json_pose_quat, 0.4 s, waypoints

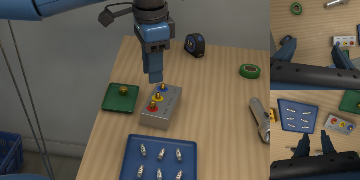R 507 -89 192, 11 5 -99, -45 89 0, 32. L 543 284 250, 36 -17 -92, -28 -96 7, 94. Camera 622 -908 654, -15 84 -53, 97 22 7
{"right": {"position": [0.507, -0.089, 0.192], "rotation": [0.061, -0.232, 0.971, 0.013], "gripper": 0.032}, "left": {"position": [0.543, 0.284, 0.250], "rotation": [0.062, 0.971, -0.131, 0.192], "gripper": 0.094}}

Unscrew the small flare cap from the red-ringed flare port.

{"right": {"position": [0.505, -0.043, 0.172], "rotation": [0.035, 0.176, 0.983, 0.028]}}
